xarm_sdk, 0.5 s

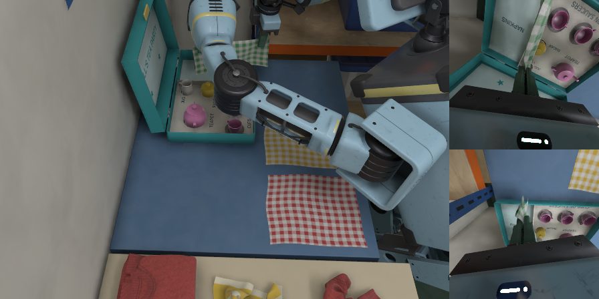R 596 61 167, 16 -3 -99, -83 54 -15, 2. L 695 208 168, 19 0 -98, -82 55 -16, 2. Base. Camera -137 907 948, 48 -46 -75, -69 -72 0
right.set_servo_cartesian([596.3, 60.6, 167.2, -171.4, 3.8, -122.8])
right.set_gripper_position(16)
left.set_servo_cartesian([695.2, 208.2, 167.7, -170.7, 5.8, -122.9])
left.set_gripper_position(17)
base.move(0.0, 0.0, 0.0)

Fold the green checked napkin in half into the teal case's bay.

right.set_servo_cartesian([633.8, 53.5, 158.2, -159.7, 7.5, -126.3])
right.set_gripper_position(0)
left.set_servo_cartesian([745.9, 190.6, 159.9, -157.6, 10.3, -125.7])
left.set_gripper_position(5)
base.move(-0.1, 0.0, 0.0)
